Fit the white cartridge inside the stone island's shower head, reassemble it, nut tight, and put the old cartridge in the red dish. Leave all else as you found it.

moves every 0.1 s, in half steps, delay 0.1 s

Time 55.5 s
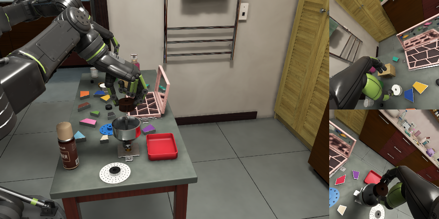C529 R479581411500600500600500509033t515523624i525571625m507570625r490541558l479540552e439545333 L443585511501600500417501444056t515489624i524417625m506417625r491460566l479461559e359545541

R539502501500536500500r499501499l500501499e507498524 L479590520e464510498
R541498501500536500500e510498545 L491590504
R543498502500538500500e509500549 L497572497
R543498502500538500500r500501499l500501499 L499546498e509500498
R539504501500538500500 L499522498e504506499
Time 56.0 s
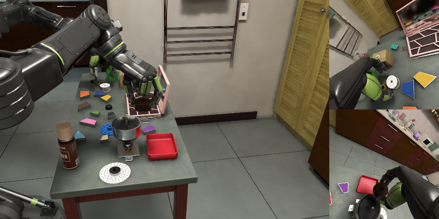C529 R491582411499600500597500474033t515523624i525571625m507570625r490542557l478541551e441544345 L440606514500600500418500442056t515489624i524417625m506417625r491460566l479461559e356545541

R535504500500538498500 L500504498500500500500e500504498
R531506501500536498500
R529516501500536500500
R529538501500528500500e499504547
R531558501500518498500e499510541
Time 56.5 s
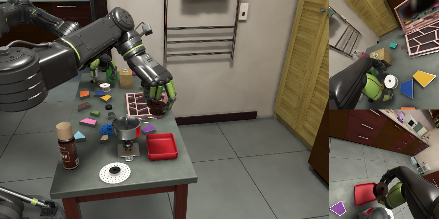C529 R500587412499600500583501445033t515523624i525571625m507570625r490542556l478542551e441544359 L440607514500600500419500442056t515489624i524417625m506417625r491460566l479461559e356546541

R521574499500508498500
R509582498
R500568498
R498546500
R498520500
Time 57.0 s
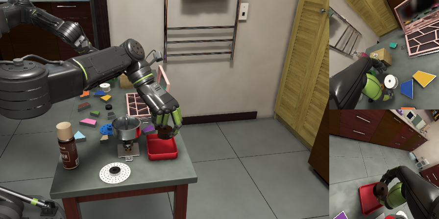C529 R503606412500600500581500442033t515523624i525571625m507570625r490542556l478542551e440552362 L441607514500600500418500442056t515489624i524417625m506417625r491460566l479461559e356546541

hold
hold
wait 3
R496500499
R489510502
R483522502
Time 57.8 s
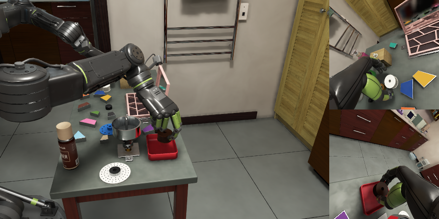C529 R502607412500600500581500442033t515523624i525571625m507570625r490542556l478542551e440553362 L440607514500600500418500442056t515489624i524417625m506417625r491460566l479461559e356546541

R485526501500502500500
R492526500
R498522501500500500500t505538484r500501500
R500516498
R499508498
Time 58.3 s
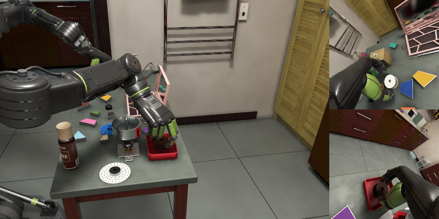C529 R500614413500600500581500442033t516523624i525571625m507570625r490543556l478542550e439556362 L440607514500600500418500442056t515489624i524417625m506417625r491460566l479461559e356546541

hold
hold
hold
R499500498
R500504498
R500508498
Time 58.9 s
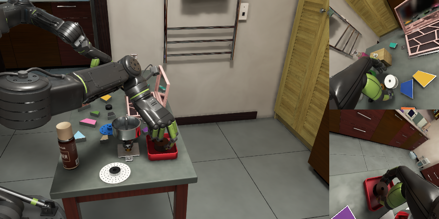C529 R500615413500600500581500442033t516523624i525571625m507570625r490543556l478542550e439557362 L440607514500600500418500442056t515489624i524417625m506417625r491460566l479461559e356546541

R499498498
hold
hold
hold
hold
hold
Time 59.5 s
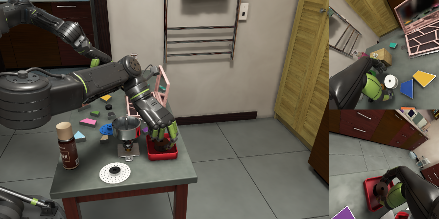C529 R500615413500600500581500442033t516523624i525571625m507570625r490543556l478542550e439557362 L440607514500600500418500442056t515489624i524417625m506417625r491460566l479461559e356546541

Rt503528491i497486496m499487495 L498510500t500499500
R498500500t501508498i499496499m500496499 L498520501t500492500i500504500m500503500r500500499
R498502500t500499500i500501500m500501500 L500522502t500499500i500501500m500500501r499500500
Rt500497500i501503500m500503500 L500520500t500491499i500505499m500505499r500500499l500500499
Rt500495500i501505500m500505500 L500516500t500503500i500499500m500501500r500500501l500500501
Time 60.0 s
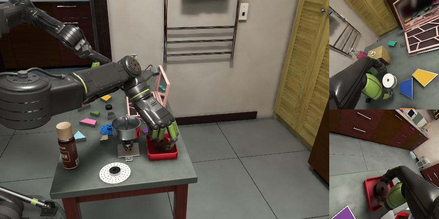C529 R500615413500600500581500441038t516520624i525573625m507572625r490543556l478542550e439557362 L440612515500600500418500442049t515484624i524420625m506419625r490460565l479461559e357546541

R500494498t499495500i500506500m500506500r500500503l500499501 L498510500t500496500i500505500m500505500l500500501
R500478498t499497500i499502500m500504500r500499504l501498505 L499506498m500504501
R499458498t499500500m500501500r500496505l501497505 L499502498i500505500m500505500
R499438498r500498505l501499505 Lt500497500i500505500m500505500
R499422498r500500504l500500504 Lt500497500i500504500m500505500
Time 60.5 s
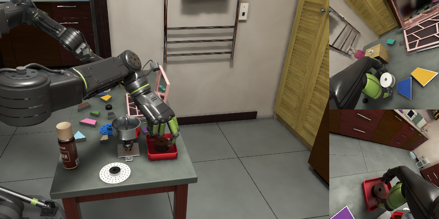C529 R500610413500600500581500441046t515516624i524577625m507577625r490540561l479539555e440555362 L441614515500600500418500442040t516481624i524426625m506425625r490460566l479461560e358546541

R494416492r500501503 Lt499497500i500505500m500505500
R490418481500498500500r500500502l500500502 Lt499500500i500501500m500501500
R480428461500494500500 Lt501485497i499506499m500506498r500500498l500500498
R471440440500488500500r500499501 Lt503470491i498513497m500513495r500500497
R461462421500482500500e494488394 Lt504461486i498518495m499518493r500500497l501500497
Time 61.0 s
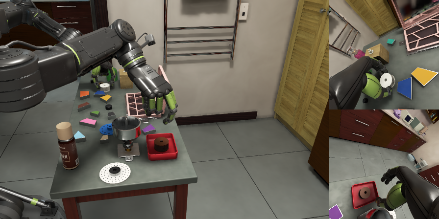C529 R497588405500600500584500445045t515516624i524577625m507577625r490540565l478539559e441542350 L440614515500600500418500442034t515478624i524429625m506428625r490460565l479461558e358546541

R456478408500480500500e485498381 Lt504463486r500500497
R453490403500480502500e476504383 Lt504462486i498521494m500520492r500500497l501499497
R454492405500482502500 Lt504463486r500500497
R454494407500482502500 Lr500500497l500500498
R454494405500480502500 Lt504462485i497519494r500500497l500500498
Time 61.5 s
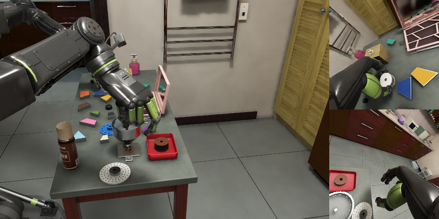C529 R486584383501600500591499460045t515516624i524577625m507577625r490540566l478539559e436542324 L440614515500600500418500442033t515478624i525430625m507429625r490460560l479460555e358545541

R455492403500480500500
R454492405500482500500 Lr500499498l500499498
R452492405500482502500
R454494405500482502500
R457494410500482502500 Lt505462485r499499499l500499499
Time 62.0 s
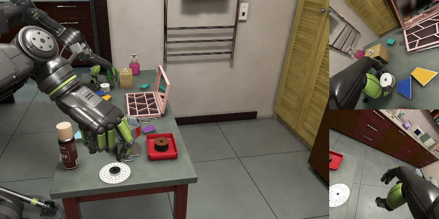C529 R474583357500600500597500477045t515516624i524577625m507577625r490540566l478539559e418542296 L440614515500600500418500442033t515477624i524430625m507429625r491459557l479459552e358546541

R461494419501484502500
R471494438502488500500
R481496459500492500500 Lr500498499
R490498481
hold
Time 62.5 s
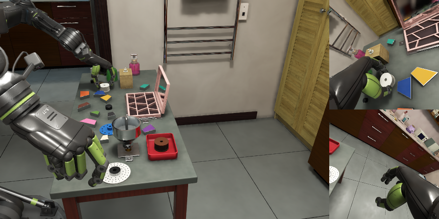C529 R465581340500600500599500488045t515517624i524577625m507577625r490540566l478539559e396543281 L440613515500600500418500442033t515477624i524430625m507429625r490457556l478458551e358546541

R502500500
hold
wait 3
R502500499 L502500500
hold
hold
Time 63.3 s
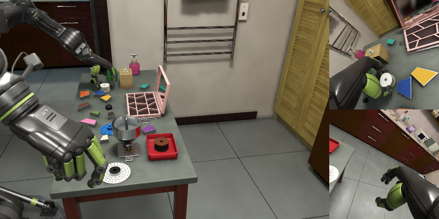C529 R466582340500600500599500488045t515517624i524577625m507577625r490540566l478539559e397543281 L441614515500600500418500442033t515477624i524430625m507429625r490457556l478458551e358546541

R500500500
hold
L500488500
L500472500
L500448498
L500426498
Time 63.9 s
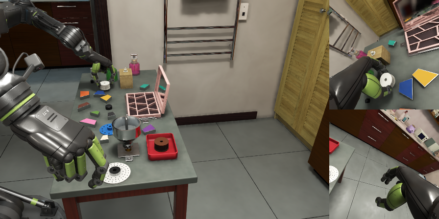C529 R466582340500600500599500488045t515517624i524577625m507577625r490540566l478539559e397543281 L440608515500600500419500442033t515477624i524430625m507429625r490457556l478458551e356545541

L500414498
L500410498
L505414489500502500500t506462485m498520492
L511420472500504500500
L521436447502512500500
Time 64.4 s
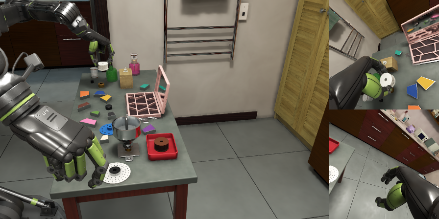C529 R466582340500600500599500488045t515516624i524577625m507577625r490540566l478539559e397543281 L441585512501600500418500443033t517478624i524430625m505430625r490457556l478458551e357545541

L528456422502524500500
L534476407500530502500t503461485i498520494m500518493
L536490400500532502500
L536498398500530500500e592480483
L536500398498530500500
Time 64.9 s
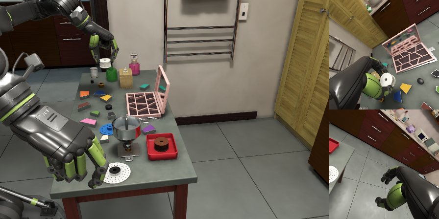C529 R466582340500600500599500488045t515516624i524577625m507577625r490540566l478539559e397543281 L450579488500600501406500466033t518478624i524430625m505430625r490457556l478458551e380541539

L536498398498530500500t501461485
L534500397500528500500
L534500397500528500500
L536498398498530500500
L536498398498530500500e580488447
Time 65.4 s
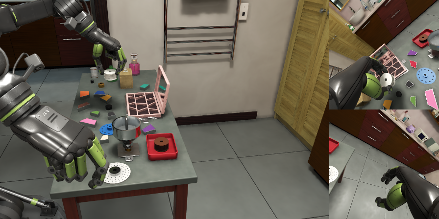C529 R466582340500600500599500488045t515517624i524577625m507577625r490540566l478539559e397543281 L461579460500600501400500493033t517478624i524430625m505430625r490457556l478458551e406537528

L534498399498530500500e576488440
L534498399499530498500e570490436
L534498399499530498500e564492435
L534500399500530500500
L534498399500528500500
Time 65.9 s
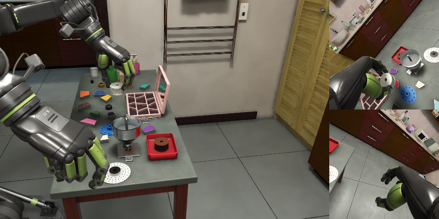C529 R466582340500600500599500488045t515517624i524577625m507577625r490540566l478539559e397543281 L471580432500600501402499521033t517478624i524430625m505430625r490457556l478458551e425535511

L533498403498528500500
L532500409499528498500
L524510432499522498500t501462485m501518493e528506449
L513522464e515508473
L502522490498502500500
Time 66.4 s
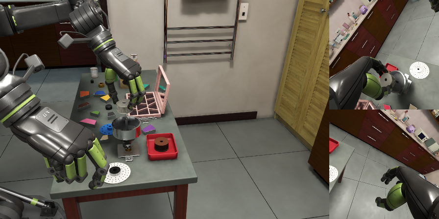C529 R466582340500600500599500488045t515517624i524577625m507577625r490540566l478539559e397543281 L478582411500600501409499541033t515478624i524430625m506429625r490457556l478458551e435536495

L500510500
L500500502
hold
Lt506462485i497519494m499520492
hold
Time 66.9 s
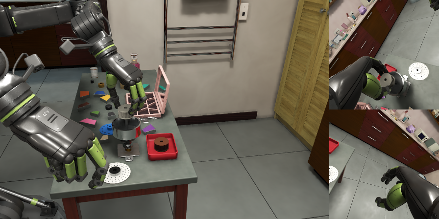C529 R466582340500600500599500488045t515517624i524577625m507577625r490540566l478539559e397543281 L478584411500600500409500541033t513477624i524430625m507429625r490457556l478458551e435537495

L497498503
L497498505
hold
hold
hold
Ri500501501m500499500 Lt506462485
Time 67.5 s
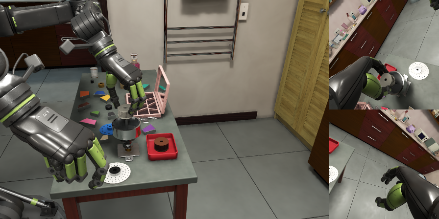C529 R466582340500600500599500488045t515517624i524577625m507577625r490540566l478539559e397543281 L478584411500600500409500541033t514477624i524430625m507429625r490457556l478458551e435537495

Rt500494502i498508502m499489495
Rt500483501i495519501m498475479
Rt500476499i493523498m499470460
Rt500479497i494519496m501482463
Ri496510497m501493477
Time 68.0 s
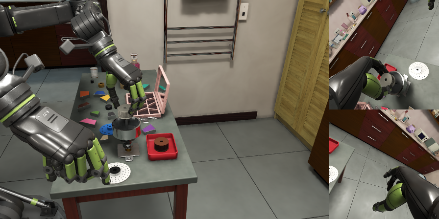C529 R466582340500600500599500488065t515493624i517602625m505545587r490540566l478539559e397543281 L478584411500600500409500541033t515478624i524430625m507429625r490457556l478458551e435537495

Rm501499489
Rm500499494
Rt500499500m500500496 Lt506462485
hold
hold
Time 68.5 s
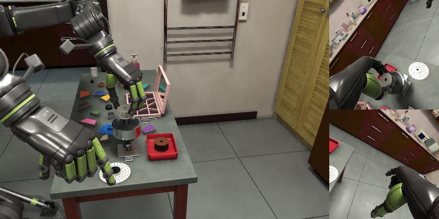C529 R466582340500600500599500488072t515488623i515606623m506544575r490540566l478539559e397543281 L478584411500600500409500541033t516478624i524430625m507429625r490457556l478458551e435537495

hold
L498500501
L500504502
L500508500
L500508500
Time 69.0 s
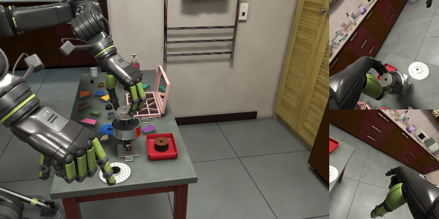C529 R466582340500600500599500488072t515488623i515606623m506544574r490540566l478539559e397543281 L478585411500600500409500541033t517478624i524430625m507429625r490457556l478458551e435537495

L500508502
L499510504
L497512503
L498514501500500500500
L498518501
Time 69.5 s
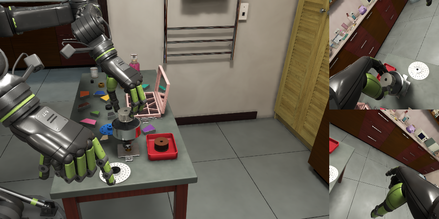C529 R466582340500600500599500488072t515488623i515606623m506544574r490540566l478539559e397543281 L478587411500600500409500541033t517478624i524430625m507430625r490457556l478458551e435539495

L497520503
L497520503
L497520503
L497520503
L497520503
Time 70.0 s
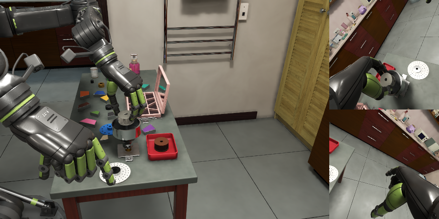C529 R466582340500600500599500488072t515488623i515606623m506544574r490540566l478539559e397543281 L478589411501600500409501541033t517478624i524430625m507430625r490457556l478458551e435540495

L497520503
L497520503
L497518503
Lt503461485m499518494
hold
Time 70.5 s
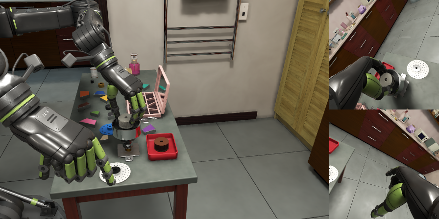C529 R466582340500600500599500488072t515488623i515606623m506544574r490540566l478539559e397543281 L478592411501600500409501541033t517478624i524430625m507430625r490457556l478458551e435542495

hold
hold
Rt500506502i500494502 L499516504
Rt500516501i500481498 L497522503
Rt500515500 L497522503
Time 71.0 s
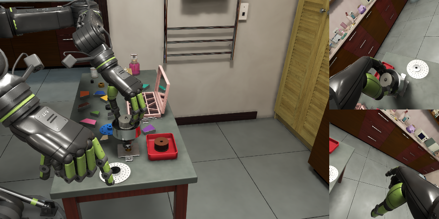C529 R466582340500600500599500488060t515495625i515596625m506544574r490540566l478539559e397543281 L478593411501600500409501541033t516478624i524430625m507429625r490457556l478458551e435543495

Rt500510497i500487490 Lt503470490i498515496m499514495
Rt500507493i501488485 L499504504t501489498i499505499m500505499
Rt501511486i501490488 L497496503t500501500i500499500m500499500
Rt501510485i501491493 L498494501t500503500i500497500m500497500
Rt501511489i501493498 L498494501t500505500i500496500m500496500
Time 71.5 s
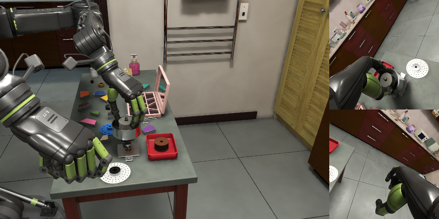C529 R466582340500600500599500488032t516513614i516576608m506544574r490540566l478539559e397543281 L478594411500600500409500541037t516480624i525428625m507427626r490457556l478458551e435543495

Rt500506497i500499499 L498492501t500506500i499493500m500494500r500502504l500501501
Rt500506498i501493498m500500499r500500499l501500499 L498492501t499504500i499496500m500497500l501502505
Rt500501499i500498500m501500500r500501500l501500500 L500488502t499501500r500502507l500501504
Rt500502500i500499501m500500501r500500501l500500501 L500482502t499499500i500501500r500500504l500501502
Rt501502500m500500501r500500501 L500476502r500500503l500500502
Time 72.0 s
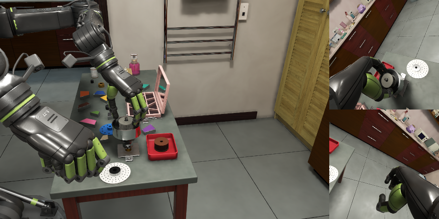C529 R466582340500600500599500488019t516522606i517569607m507544574r490540566l479539559e397543281 L478591411500600500409500541047t515485624i524422625m507422626r490459563l478460555e435541495

Rt500503499i500497499m500500499 L498476501t500493500i500506500m500507500r500500504l501501504e497480503
Rt501509497i502490496m500500497r500500497l500500498 L498480501t500488500i500512500m500513500e497482503
Rt500500501i500501500m499500500r499500500l501500500 L497486503t500488500i500512500m500513500e500496500
Rt500498501m500500501r500500501 Lt500490500i500506500m500506500e500496502
Rl500500501 L500500502t500496500i500505500m500504500
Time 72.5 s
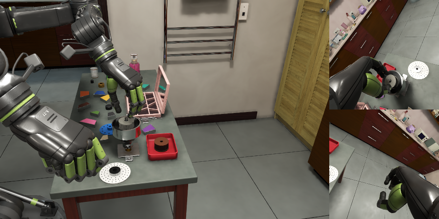C529 R466582340500600500599500488015t517526606i517568607m506543574r490540566l479539559e397543281 L478587411500600500409500541021t515471625i524435626m507436626r490459566l479461559e435538496

L498504501t500501500i500501500
Lt501492498i499506499m499506498r500500498l500500499
L498500501t500498500i500501500m500500499r500501500l500500501
Lm500499500l500500501
hold
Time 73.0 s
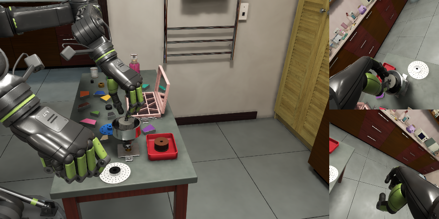C529 R466582340500600500599500488017t517524606i517569607m506544574r490540566l478539560e397543281 L478588411500600500409500541014t515468624i524438626m506438625r490460566l479461560e435539495

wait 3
R497496503
hold
R497496503
hold
hold
L500506502
L500516502
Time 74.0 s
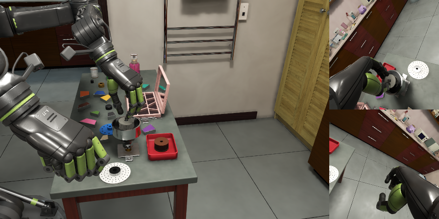C529 R466582340500600500599500488017t517524606i517569607m506544574r490540566l478539560e397543281 L478588411500600500409500541015t515468624i524438626m506438625r490460566l479461560e435539495

L498520501
L498520501
L498520501
L497526503
L497530503
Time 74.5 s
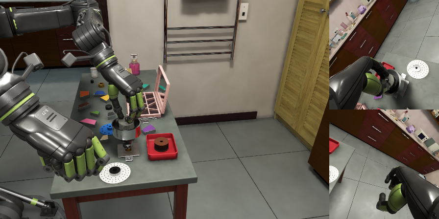C529 R466582340500600500599500488017t517524606i517569607m506544574r490540566l478539560e397543281 L478592411501600500409501541015t515468625i524439625m506438625r490460566l479461560e435542495

L497530503
L497530503
L497530503
L497532503
Li500499500
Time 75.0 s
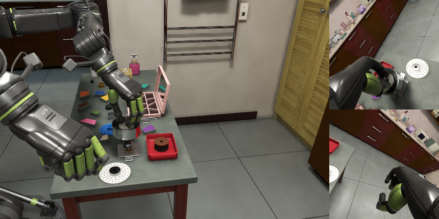C529 R465581341500600500599500488017t517524606i517569607m506544574r490540566l478539560e397543281 L478595411501600499409501541015t515468624i524439625m506438625r490460566l479461560e435543495

hold
hold
L499524504t501503500i501496500m500497500
R503500505500498500500 L499516504t501504500i501495500m500496500
R502500519500496500500 L500504502m500496501
R497500538500492500500 L498490501t501505501
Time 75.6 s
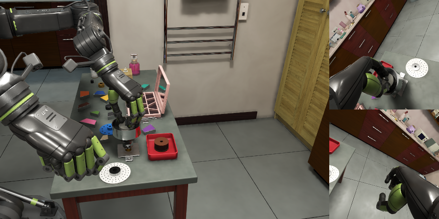C529 R466582342500600500599500489017t517524606i517569607m506544574r490540566l478539560e398543282 L478595411500600500409500541017t515469623i524436624m506436625r490460566l479461560e435543495

R495500567500486500500 L498472501t500502501m500498501
R492502588500482500500 L498458508t500491498i499504499m500504498r500499498l500500498
R490502603500480500500 L495454532500494500500t501482495i498509498m500509497r500500497l501500497e486470525
R489502608500480500500e570494553 L492458562500486500500t500501500i500501500m500500501r500499500l501500500
R489502608500480500500 L489470590500478500500m500497501r500500501l500500501
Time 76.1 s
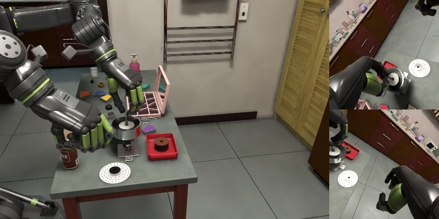C529 R464583365500600500600500506017t517524606i517569607m506544574r490540566l478539560e413543292 L477586417500600500407500536006t516461622i523440624m506440624r490460564l479461558e432538500

R491502609500478500500 L486484605500474500500t499510503r500500502
R491506609500478500500 L484492611500472500500i500499501l500500501
R491504607500478498500 L487490610500472500500
R490502606500478498500 L487490610500472500500
R490502606500478500500 L485490609502474500500e435498559
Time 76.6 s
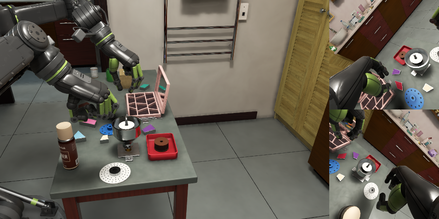C529 R462584394500600500597500526017t517524606i517569607m506544574r490540566l478539560e430543311 L474583447500600499401500511020t515471625i524436626m506436625r490460566l479461560e417538520

R490504606500478500500 L485490609502474500500e432498554
R492504605500478500500 L485490607500474500500e429500549
R492504605502480500500 L487492602500474500500
R490506604502478499500 L488490594502476500500
R490522596500478498500 L489492571502482500500
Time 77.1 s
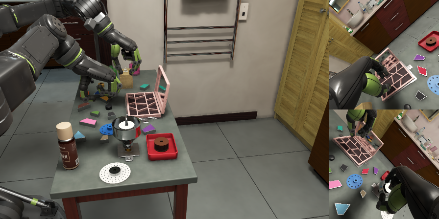C529 R460586423500600500589500545017t517524606i517569607m506544574r490540566l478539560e439543335 L470581476500600500401500487020t515471625i524436626m506436625r490460566l479461560e398539533

R492540586500478500500 L493494546502488500500
R494568560502486500500 L497496520
R498588534 L499496504500498500500
R499598512
R498590501
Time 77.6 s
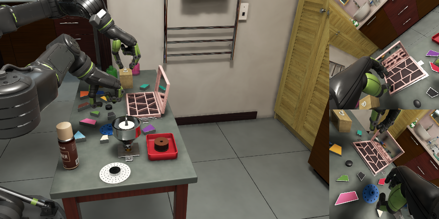C529 R459603438499600500584501554017t517524606i517569607m506544574r490540566l478539560e440551347 L470580482500600500402500482020t515471625i524436626m506436625r490460566l479461560e394539535

R499568498
R499544498
R499520498
R499504498
hold
